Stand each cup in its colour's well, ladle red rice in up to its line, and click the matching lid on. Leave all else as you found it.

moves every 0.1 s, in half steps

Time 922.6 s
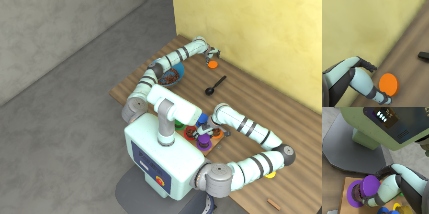C556 R511796396506600497401506490054t513507604i517573605m504573605e586763356 L537806531500600500417500444072t512504604i517421607m504417605e453764482

R495512504488500479500 L499524498
R497512503493500485500 L499532498t500497500i501494498m500503500
R499508498 L499532496i501497498
R501502494499500498500 L499528496i501497498
R503498495 L499520496
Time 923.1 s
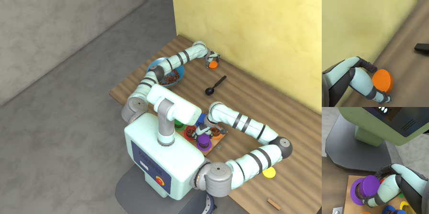C556 R511798396515598491402514489054t513507604i517573605m503573605e584759362 L537815531500600500417500444068t512501604i518421607m504420605e454768480

R505498496501500502500t501508500i500496500 L499510496t500498500i500497498m500502500
R503502495506500508500 Li500497498
R503506495509500514500 Lt500497500i500493498m500501500
R503510495511500520500 Lt500493501i500497499m500502500
R503508497511500520500t501506500i500497500m500497500 Lt501490501i500499500m500503500
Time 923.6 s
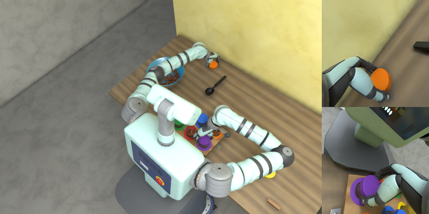C556 R512800396503600498401503490054t513507605i518573605m503573605e586765355 L537816531500600500417500444063t513496605i518420607m504422605e455769480

R502504499507500512500t500502500i500499500m500499500 Li500501500m500503500
Rt500499500i500501500m500501500 Lt500501499i500495498
Rt500499500i500501500m500501500 L497498497t500504499i500497498m500501500
Rt500498500i500502500m500502500 Li500500498
Rt500498500i500503500m500503500 Li500504500
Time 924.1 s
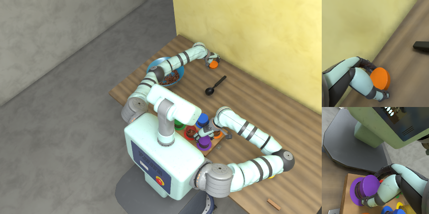C556 R512801396500600500401500490058t514505605i518576605m503575605e586768352 L537816531500600500417500444061t513495604i518419605m504424605e455769480

Rt500494500i500505500m500505500 Lt500501500i500506500
Rt499494500i500503500 Li500506500
Ri500502500 L499496498i500505500
Li500505500
L499492496i500506500
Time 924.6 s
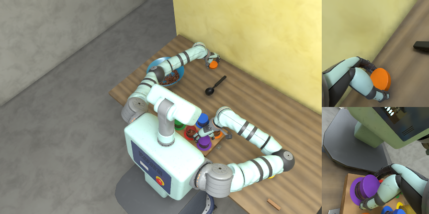C556 R512801396500600500401500490068t513499604i518580605m503579605e586768352 L537816531500600500417500444058t513496604i518427605m504424605e455769480

L499480493
L498462491t500495500i500501500m500501500
L497434484t500490500i500502500m500503500
R499496496 L498414478t500489500i500503500
R497490497 L497412471500504500500i500507500m500503500
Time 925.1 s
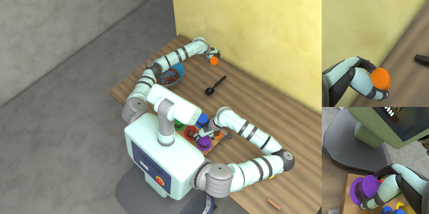C556 R512801396500600500401500490068t513498604i518580605m503579605e586768352 L537801528500600500417500444054t512493604i518427605m504426605e451764482

R499482498t500498500i500503500m500503500 L495420463500510500500t501491500i500508500m500503500
R502476496 L495446447500520500500
R511470491500504500500t500498500 L494470433498528501500
R530468480500510500500e517482460 L492486424498532501500
R551470468500514500500 L494494420500536500500
